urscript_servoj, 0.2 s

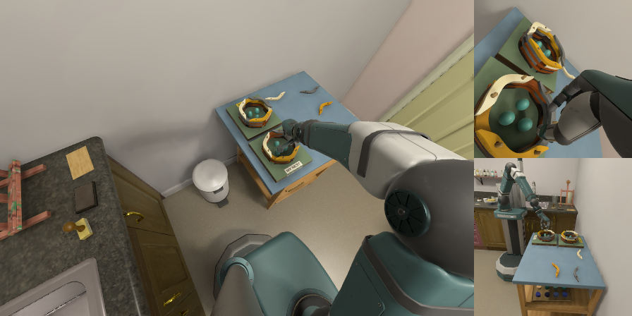R joints -59 27 113 3 -17, 340 485 124, 17 -6 -98, 29 96 -1, 14, tips 15 26 125, 15 68 126, 6 43 74. Torso joints 608. Base. Head 62 63. Camera -30 229 740, 21 40 -89, 88 -47 0
servoj([-1.0382, 0.4696, 1.9656, 0.0461, -0.2949])
rq_move(217)
set_thumb([0.015, 0.026, 0.125])
set_index([0.015, 0.068, 0.126])
set_middle([0.006, 0.043, 0.074])
set_torso([0.608])
set_base([0.000, 0.000, 0.0000])
set_head([1.0833, 1.0998])

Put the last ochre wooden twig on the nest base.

servoj([-1.0588, 0.5688, 1.7903, 0.1026, -0.3486])
set_middle([0.006, 0.044, 0.074])
set_base([0.000, 0.000, -0.0004])
